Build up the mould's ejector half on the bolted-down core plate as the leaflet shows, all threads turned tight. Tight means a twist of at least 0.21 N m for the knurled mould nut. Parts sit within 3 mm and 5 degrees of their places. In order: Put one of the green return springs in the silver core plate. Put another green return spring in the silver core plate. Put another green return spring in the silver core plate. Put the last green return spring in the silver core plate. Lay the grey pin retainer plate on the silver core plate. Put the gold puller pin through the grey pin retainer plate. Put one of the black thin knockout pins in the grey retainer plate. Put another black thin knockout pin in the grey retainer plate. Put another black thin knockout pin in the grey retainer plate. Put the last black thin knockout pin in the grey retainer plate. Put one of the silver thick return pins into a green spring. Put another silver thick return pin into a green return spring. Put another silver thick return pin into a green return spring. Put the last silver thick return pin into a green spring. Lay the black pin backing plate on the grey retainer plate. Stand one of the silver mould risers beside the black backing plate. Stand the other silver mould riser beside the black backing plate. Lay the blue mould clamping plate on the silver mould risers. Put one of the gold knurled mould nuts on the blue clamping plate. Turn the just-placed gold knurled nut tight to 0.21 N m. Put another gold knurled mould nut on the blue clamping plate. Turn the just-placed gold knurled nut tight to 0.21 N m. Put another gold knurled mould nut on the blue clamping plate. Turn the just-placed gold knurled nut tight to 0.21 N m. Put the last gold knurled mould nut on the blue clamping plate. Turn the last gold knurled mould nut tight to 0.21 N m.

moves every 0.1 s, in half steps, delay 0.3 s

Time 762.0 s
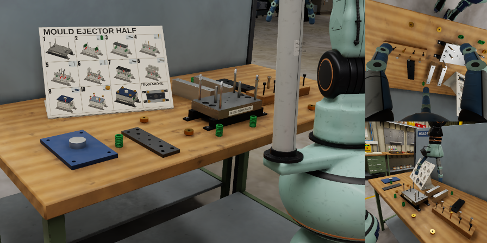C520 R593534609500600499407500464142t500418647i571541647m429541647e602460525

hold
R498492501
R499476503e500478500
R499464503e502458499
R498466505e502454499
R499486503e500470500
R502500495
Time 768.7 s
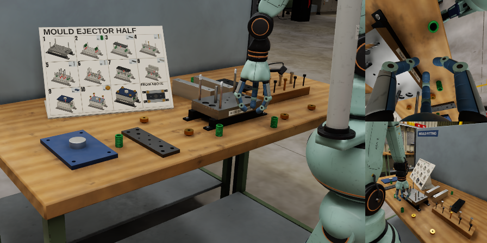C520 R561595564500600500475500403033t500475646i521513646m479512646e603457554

R522470522500504500500
R532482528500506500500
R540494519500506500500
R540504505499504498500
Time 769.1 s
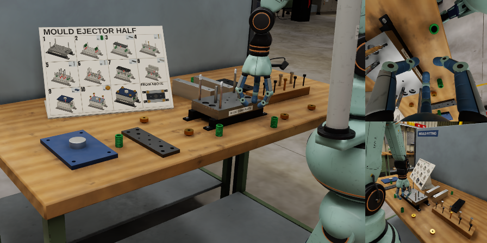C520 R562590566500600500474500404033t500475646i522513646m479512646e607456553

R525504500
R509502500
hold
R500500500
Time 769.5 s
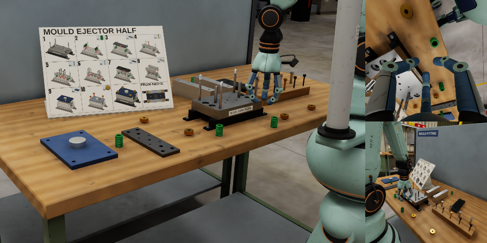C520 R571590569500600499470499404033t500475646i522513646m479512646e613454553

hold
hold
R500470500
R500440500
R502432499
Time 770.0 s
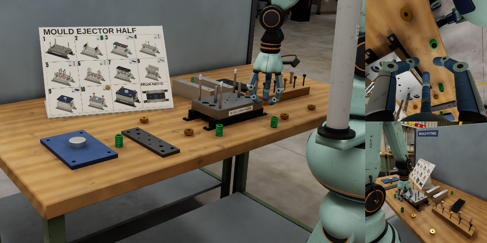C520 R571590569500600499470500404033t500475646i522513646m479512646e614454552

R500438500500502500500
R500462500
hold
hold
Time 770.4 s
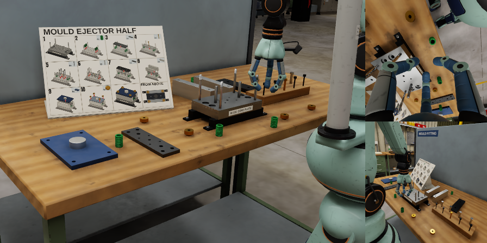C520 R571579569500600500470500405033t500475646i522513646m479512646e624452548

hold
hold
B500497500
B502490500
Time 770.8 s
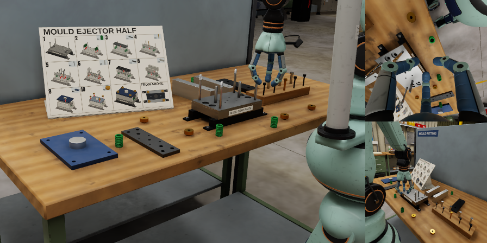C520 R571575569500600500470500405033t500475646i522513646m479512646e628451546

R501500502 B503483500
B504477500
B505472500
B505469500
B505468500
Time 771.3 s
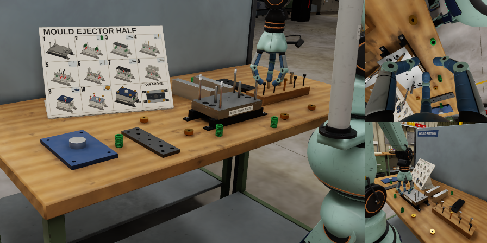C520 R573575572501600500470500405033t500475646i522513646m479512646e631452549

B506466500
B506468500
B505471500
B504474500
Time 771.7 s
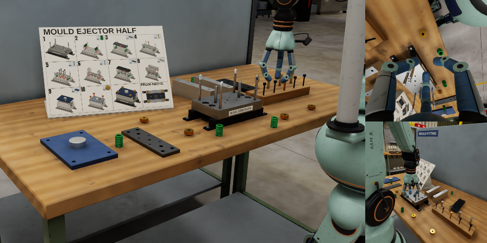C520 R582575582500600500470500405033t500475646i522513646m479512646e639452559

B503479500
B502486500
B501493500
hold
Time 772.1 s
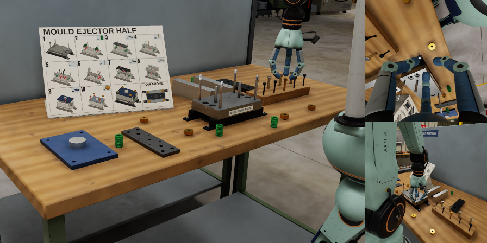C520 R591575592500600499470500405033t500475646i522513646m479512646e648452569

hold
hold
hold
hold
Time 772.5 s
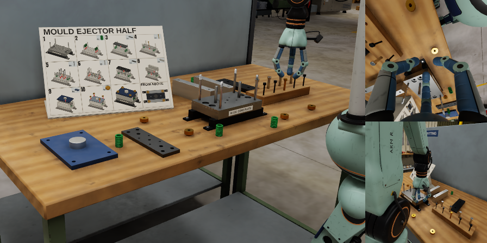C520 R594575595500600499470500405033t500475646i522513646m479512646e651452572

R492490486500492500500
R486484471500484500500
R479496459500482500500
R475514452500480500500
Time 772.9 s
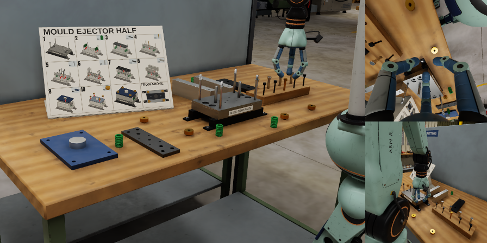C520 R594575595500600499470500405033t500475646i522513646m479512646e651452572

R473526449500478500500
R473530449498478501500
R474532450498478501500
R475532452498478501500
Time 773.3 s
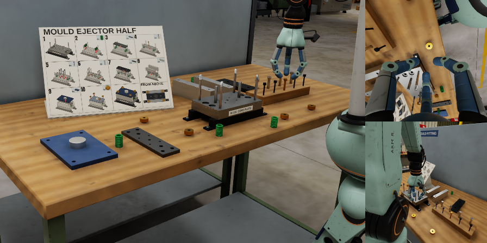C520 R590574587501600500483500402033t500475646i522513646m479512646e650452572

R476532454498480501500
R478532457498482501500
R481536462499482503500
R484540468499482503500
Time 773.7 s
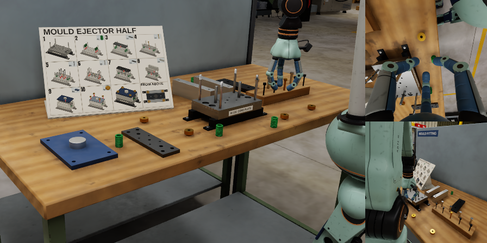C520 R584581576501600500499500400033t500475646i522513646m479512646e640453573

R490540478498484501500
R493538488498488501500
R497526495
hold
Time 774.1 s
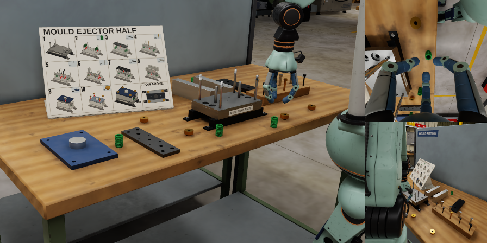C520 R580589568500600501513500401033t500475646i522513646m479512646e629455572

R500500500500500500500
hold
R500500500
hold
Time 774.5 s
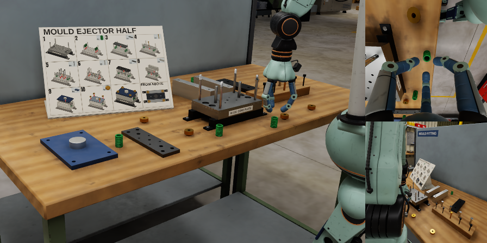C520 R579594566500600500519500402033t500475646i522513646m479512646e623457571

hold
R504518502
R505534502
R505540502
R503534501
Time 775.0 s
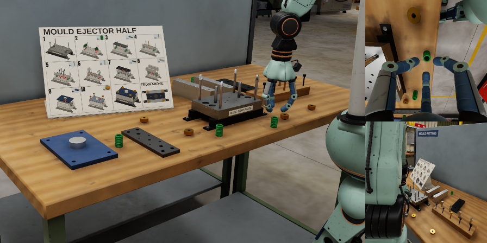C520 R579595566500600500519500402033t500475646i522513646m479512646e623457571

R501520502
R500506500
hold
hold
